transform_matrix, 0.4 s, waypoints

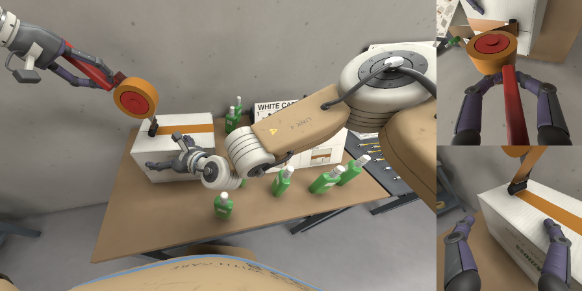R 380 184 212, 55 73 -40, 80 -59 2, 126, tips 0 -71 146, 0 72 146. L 456 336 388, 49 -35 -79, -9 89 -45, 15, tips 0 16 145, 0 -16 145. Base. Head 4 48. Camera 96 8 565, 66 5 -75, 7 -100 0
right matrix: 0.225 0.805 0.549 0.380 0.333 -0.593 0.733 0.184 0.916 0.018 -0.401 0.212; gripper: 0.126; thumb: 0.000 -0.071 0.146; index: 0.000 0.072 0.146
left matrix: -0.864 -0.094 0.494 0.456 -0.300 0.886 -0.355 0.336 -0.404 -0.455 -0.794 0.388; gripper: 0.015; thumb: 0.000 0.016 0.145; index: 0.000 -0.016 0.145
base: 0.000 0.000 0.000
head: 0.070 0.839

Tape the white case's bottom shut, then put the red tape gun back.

right matrix: 0.240 0.806 0.541 0.379 0.329 -0.592 0.736 0.183 0.913 0.001 -0.407 0.204; gripper: 0.124; thumb: 0.000 -0.072 0.146; index: 0.000 0.068 0.147
left matrix: -0.865 -0.097 0.493 0.449 -0.298 0.890 -0.347 0.380 -0.405 -0.446 -0.798 0.387; gripper: 0.000; thumb: 0.000 -0.016 0.127; index: 0.000 0.028 0.115
